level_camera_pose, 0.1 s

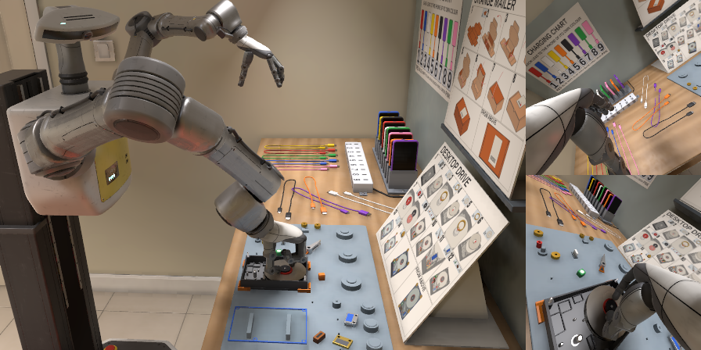R 36 627 962, 5 100 2, 87 -5 49, 11, tips 17 31 122, 18 70 123, 7 47 79, -11 44 70. L -18 327 1558, 0 100 0, -100 0 9, 104, tips 9 10 133, 25 -112 135, 6 -113 135, -11 -113 131. Base. Camera 662, -1 38 92, 100 2 0
R509657491505600502587495549011t500500500i500500500m500500500r500500500 L496582640500600500400500509104t500500500i500500500m500500500r500500500 B500500500

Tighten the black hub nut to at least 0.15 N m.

R509657491505600503587494549011i500499500
